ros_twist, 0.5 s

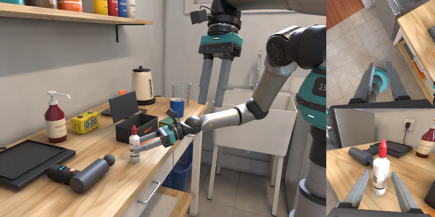R 448 -385 956, 97 -9 -25, -9 -100 -1, 53. L 378 -48 1206, 27 19 -94, 38 -92 -8, 30. Camera 667 371 1341, -38 -88 -30, -92 39 1

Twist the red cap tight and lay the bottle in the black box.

right_twist: {linear: {x: 0.000, y: 0.001, z: -0.004}, angular: {x: 0.00, y: 0.00, z: 0.00}}
right_gripper: {position: 0.049}
left_twist: {linear: {x: 0.000, y: 0.000, z: 0.000}, angular: {x: 0.00, y: 0.00, z: 0.00}}
left_gripper: {position: 0.030}
